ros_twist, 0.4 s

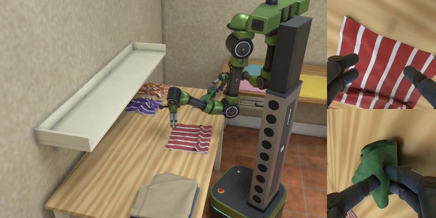R 478 -214 58, 36 59 -72, -38 -61 -69, 1, tips 0 -8 142, 12 10 145, -12 11 145. L 365 427 131, 0 1 -100, 70 -71 -1, 60, tips 0 39 145, 12 -38 147, -12 -38 147. Base. Camera -659 1669 1182, 57 -64 -51, -76 -65 -2

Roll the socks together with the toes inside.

right_twist: {linear: {x: 0.022, y: 0.036, z: -0.013}, angular: {x: -0.38, y: 0.21, z: 0.00}}
right_gripper: {position: 0.000}
right_thumb: {thumb_x: 0.000, thumb_y: 0.000, thumb_z: 0.000}
right_index: {index_x: 0.000, index_y: 0.000, index_z: 0.000}
right_middle: {middle_x: 0.000, middle_y: 0.000, middle_z: 0.000}
left_twist: {linear: {x: 0.000, y: 0.000, z: 0.000}, angular: {x: 0.00, y: 0.00, z: 0.00}}
left_gripper: {position: 0.060}
left_thumb: {thumb_x: 0.000, thumb_y: 0.000, thumb_z: 0.000}
left_index: {index_x: 0.000, index_y: 0.000, index_z: 0.000}
left_middle: {middle_x: 0.000, middle_y: 0.000, middle_z: 0.000}
cmd_vel: {linear: {x: 0.000, y: 0.000}, angular: {z: 0.000}}
